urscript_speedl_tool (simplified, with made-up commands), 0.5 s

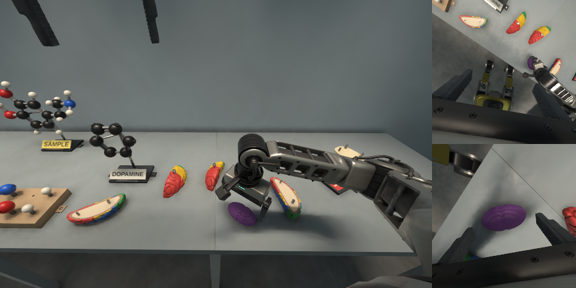R 79 425 264, 0 100 0, -80 0 60, 110. L -145 5 246, 0 100 0, 93 0 36, 110. Base. Camera 487, 0 60 80, 100 0 0

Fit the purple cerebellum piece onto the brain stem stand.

right: speedl(in_tool([-0.002, -0.002, 0.060, 0.00, 0.00, 0.00]), a=5)
right: rq_move(0)
left: speedl(in_tool([0.000, 0.000, 0.000, 0.00, 0.00, 0.00]), a=5)
left: rq_move(0)
set_base([0.000, 0.000, 0.000])
